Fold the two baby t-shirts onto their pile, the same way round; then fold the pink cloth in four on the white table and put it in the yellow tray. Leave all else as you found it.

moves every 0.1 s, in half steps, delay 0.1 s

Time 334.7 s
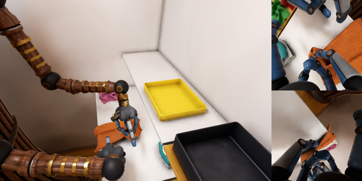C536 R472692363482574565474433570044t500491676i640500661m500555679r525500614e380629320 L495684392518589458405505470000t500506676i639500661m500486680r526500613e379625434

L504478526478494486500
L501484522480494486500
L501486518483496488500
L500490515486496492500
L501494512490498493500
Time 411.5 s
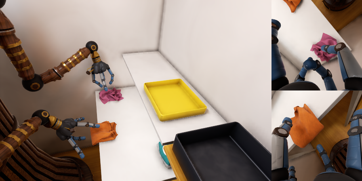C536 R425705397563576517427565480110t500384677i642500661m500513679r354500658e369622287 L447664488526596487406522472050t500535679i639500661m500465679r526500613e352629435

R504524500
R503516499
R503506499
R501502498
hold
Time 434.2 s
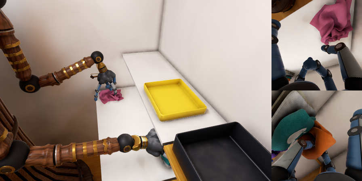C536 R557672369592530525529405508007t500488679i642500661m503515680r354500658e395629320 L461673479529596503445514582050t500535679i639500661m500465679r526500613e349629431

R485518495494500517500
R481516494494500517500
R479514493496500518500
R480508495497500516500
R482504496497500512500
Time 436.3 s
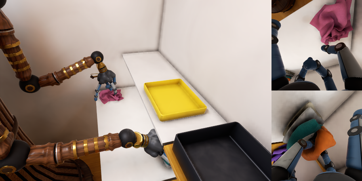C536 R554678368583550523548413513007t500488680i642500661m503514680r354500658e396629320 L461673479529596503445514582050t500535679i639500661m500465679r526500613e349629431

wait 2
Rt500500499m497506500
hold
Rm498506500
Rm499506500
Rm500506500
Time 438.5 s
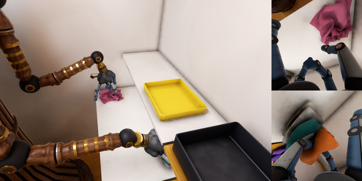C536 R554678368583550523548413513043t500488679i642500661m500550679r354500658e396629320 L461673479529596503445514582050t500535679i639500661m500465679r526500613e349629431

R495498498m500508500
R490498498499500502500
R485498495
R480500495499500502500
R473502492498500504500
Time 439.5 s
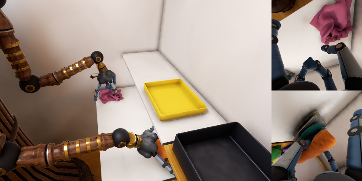C536 R543680365580556522554417515052t500488679i642500661m500559679r354500658e387629318 L461673479529596503445514582050t500535679i639500661m500465679r526500613e349629431

R465502491498500505500
R467500492498500504500
R465498491500500504500
R465498491499500506500
R467498492498500505500
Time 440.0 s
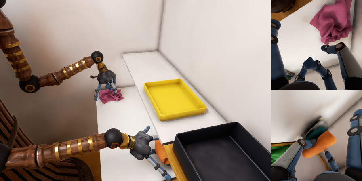C536 R533680362577560521558420516052t500488679i642500661m500559679r354500658e379629316 L461673479529596503445514582050t500535679i639500661m500465679r526500613e349629431

R464498493498500505500
R465494495499500506500
R465492495499500508500
R466490498498500510500
R467488500498500510500
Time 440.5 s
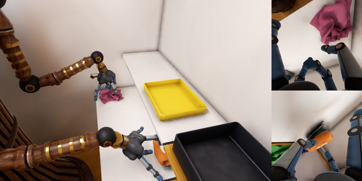C536 R524679361573565520563424517052t500488679i642500661m500559679r354500658e373628314 L461673479529596503445514582050t500535679i639500661m500465679r526500613e349629431

R468486503496500509500
R468484503496500509500
R472484503498500510500
R477486503498500510500
R483488503499500508500
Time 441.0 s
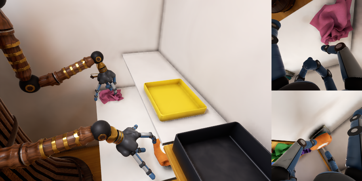C536 R516676362568571519569430519052t500488679i642500661m500559679r354500658e370627313 L461673479529596503445514582050t500535679i639500661m500465679r526500613e349629431

R488492503499500506500
R493494501
R496496500
hold
hold
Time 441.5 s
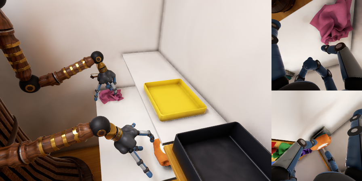C536 R513674362564574518572433520052t500488679i642500661m500559679r354500658e370627313 L461673479529596503445514582050t500535679i639500661m500465679r526500613e349629431

Rm500496500
Rm500495502
Rm500495502
Rm500495502
Rm500495502
Rm500495501
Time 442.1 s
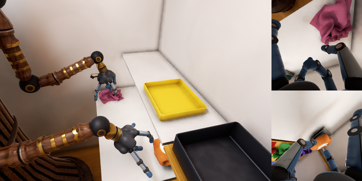C536 R513674362564574518572433520045t500488679i642500661m500553681r354500658e370627313 L461673479529596503445514582050t500535679i639500661m500465679r526500613e349629431

Rm500495501
Rm500494501
Rm500494501
Rm500494501
Rm500494501
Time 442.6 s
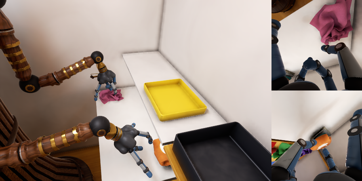C536 R513674362564574518572433520037t500488679i642500661m500544683r354500658e370627313 L461673479529596503445514582050t500535679i639500661m500465679r526500613e349629431

Rm500494501
Rm500494501
R499502497m500494500
R500504496499500497500m500494500
R501506492500500496500m500494500
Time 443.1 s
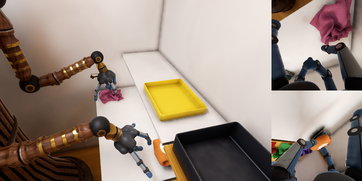C536 R513675362565574518571433520029t500488679i642500661m500536684r354500658e370627313 L461673479529596503445514582050t500535679i639500661m500465679r526500613e349629431

R502508490502500495500m500494500
R503512488502500495500m500493499
R506514487501500492500m500492498
R508516488502500490500m500491498
R509516489502500490500m500492498
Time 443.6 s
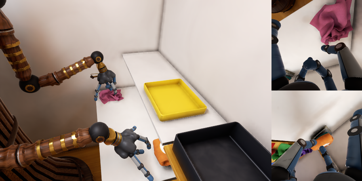C536 R515678360569570519568429519019t500488679i642500661m500527683r354500658e368627313 L461673479529596503445514582050t500535679i639500661m500465679r526500613e349629431

R511512490502500490500m500492498
R512512492504500491500m500491497
R515512496504500491500m500492497
R516512498502500490500
R517508501502500490500
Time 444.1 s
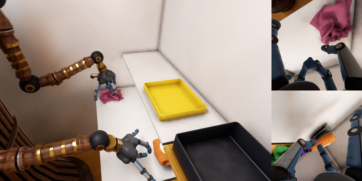C536 R520682358575563521560422517006t500488679i642500661m500514679r354500658e368627312 L461673479529596503445514582050t500535679i639500661m500465679r526500613e349629431

R517506501502500490500
R518504504501500492500
R518504504502500495500
R518500504502500495500
R518498504501500494500
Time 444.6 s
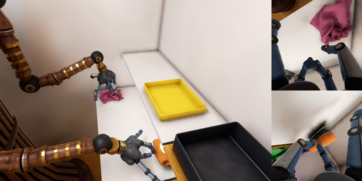C536 R526684359579557522555418515006t500488679i642500661m500513679r354500658e371627313 L461673479529596503445514582050t500535679i639500661m500465679r526500613e349629431

R520498505
R519500506502500496500
R519498506
R517496506502500496500
R519496506
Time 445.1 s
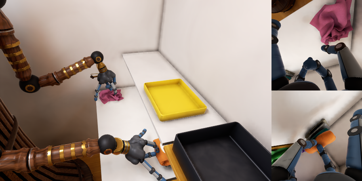C536 R531683361581554522552416514005t500488679i642500661m500513679r354500658e376628314 L461673479529596503445514582050t500535679i639500661m500465679r526500613e349629431

R517496506
R515496505
R514496504
R509496504
R505498502
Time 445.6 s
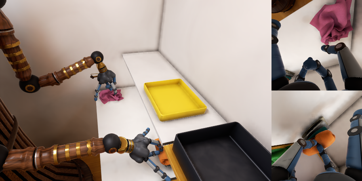C536 R536683362581554523552416514005t500488679i642500661m500513679r354500658e380629316 L461673479529596503445514582050t500535679i639500661m500465679r526500613e349629431

R502498501
R500498500501500498500
R498498499
hold
hold
hold
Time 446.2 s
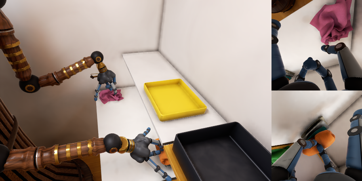C536 R536683362582553523551415514005t500488679i642500661m500513679r354500658e380629316 L461673479529596503445514582050t500535679i639500661m500465679r526500613e349629431

R494498499
R490498498
R485498495499500502500
R479498493
R475500491499500502500
R473500492499500502500
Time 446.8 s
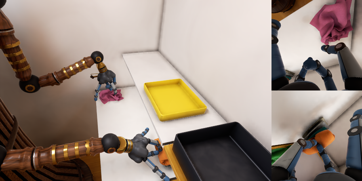C536 R533683361581554522552416514005t500488679i642500661m500513679r354500658e377628315 L461673479529596503445514582050t500535679i639500661m500465679r526500613e349629431

R471500491498500504500
R469502491
R471500491499500502500
R471502491
R473506492501500503500
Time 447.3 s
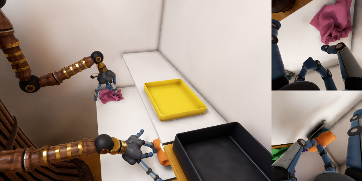C536 R525683359580556522554417515005t500488679i642500661m500513679r354500658e370627313 L461673479529596503445514582050t500535679i639500661m500465679r526500613e349629431

R473508492500500504500
R475512493498500504500
R479518493498500504500
R486520496498502505500
R492518499498500505500
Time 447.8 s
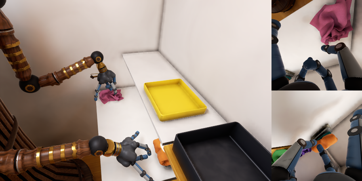C536 R519687357578559521557420516005t500488679i642500661m500513679r354500658e366626312 L461673479529596503445514582050t500535679i639500661m500465679r526500613e349629431

R498514499500500504500
R498510499
hold
hold
hold
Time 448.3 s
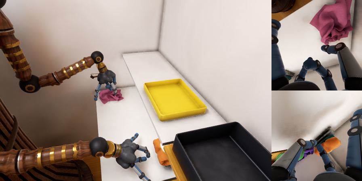C536 R518690357576562521559421516005t500488679i642500661m500513679r354500658e367627312 L461673479529596503445514582050t500535679i639500661m500465679r526500613e349629431

Rm500506500
hold
hold
Rm500506500
Rm500506500
Rm500506500
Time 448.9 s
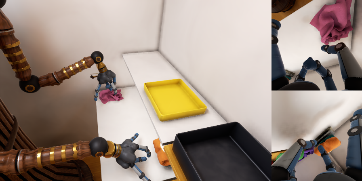C536 R518690357576562521559421516012t500488679i642500661m500520678r354500658e367627312 L461673479529596503445514582050t500535679i639500661m500465679r526500613e349629431

Rm500506500
Rm500506500
Rm500507501
Rm500508501
Rm500509502
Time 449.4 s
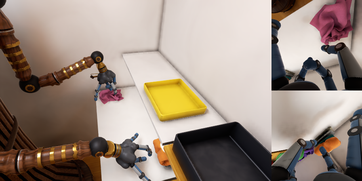C536 R518690357576562521559421516022t500488679i642500661m500529679r354500658e367627312 L461673479529596503445514582050t500535679i639500661m500465679r526500613e349629431

Rm500509502
Rm500506499
Rm500506499
Rm500513503
Rm500513503
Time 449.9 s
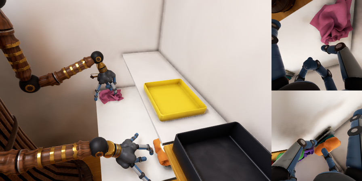C536 R518690357576562521559421516033t500488679i642500661m500540679r354500658e367627312 L461673479529596503445514582050t500535679i639500661m500465679r526500613e349629431

Rm500513503
Rm500513502
Rm500513501
Rm500514501
Rm500514500
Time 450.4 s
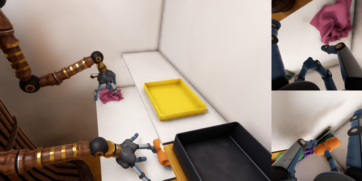C536 R518690357576562521559421516052t500488679i642500661m500559684r354500658e367627312 L461673479529596503445514582050t500535679i639500661m500465679r526500613e349629431

Rm500514500
Rm500514499
Rm500514499
Rm500514498
Rm500514498
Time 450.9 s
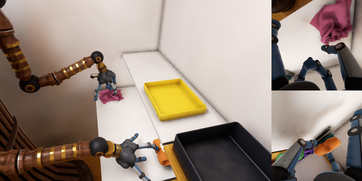C536 R518690357576562521559421516076t500488679i642500661m500583683r354500658e367627312 L461673479529596503445514582050t500535679i639500661m500465679r526500613e349629431

R502500501m500513497
R504500502m500512497
R506500501499500497500m500509497
R508500501500500496500
R512502503502500496500
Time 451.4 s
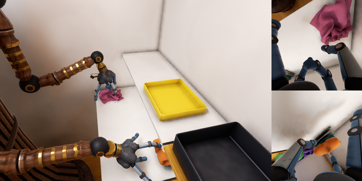C536 R519690357576561521559421516092t500488679i642500661m500600680r354500658e368627312 L461673479529596503445514582050t500535679i639500661m500465679r526500613e349629431

R515502505502500496500m500501500
R515502505502500496500
R514502504502500496500
R512500503500500496500
R510500502500500496500
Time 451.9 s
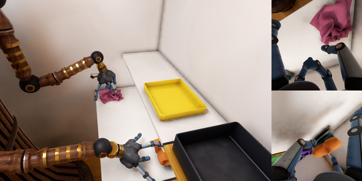C536 R524691359579558521556418515095t500488679i642500661m500602679r354500658e372628314 L461673479529596503445514582050t500535679i639500661m500465679r526500613e349629431

R506502501
R504500500501500498500
hold
hold
hold
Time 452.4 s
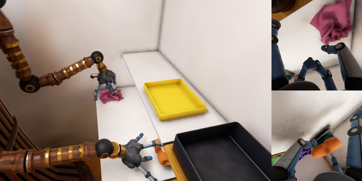C536 R526692359580556521554417515095t500488679i642500661m500602679r354500658e373628314 L461673479529596503445514582050t500535679i639500661m500465679r526500613e349629431

R502500501
R505500502501500498500
R512498503
R514498502501500498500
R520496505502500496500
R522496505
